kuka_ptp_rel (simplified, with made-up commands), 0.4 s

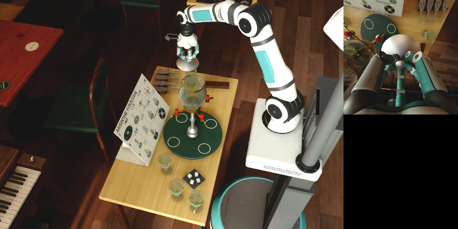R joints 34 30 90 0 60 100, 543 -324 430, 0 0 -100, -69 -72 0, 18, tips 0 -16 146, 16 -5 146, 10 14 146, -10 14 147, -17 -5 146. Torso joints 853. Base. Camera 204 952 1609, 21 -59 -78, -96 -27 -5

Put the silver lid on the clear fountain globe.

PTP_REL {A1 -4.56, A2 -13.19, A3 7.77, A4 -0.07, A5 5.15, A6 4.12}
GRIP(3.3)
SET_ring({ring_x 1.0, ring_y -0.6, ring_z -1.0})
SET_little({little_x -0.3, little_y 1.0, little_z -0.6})
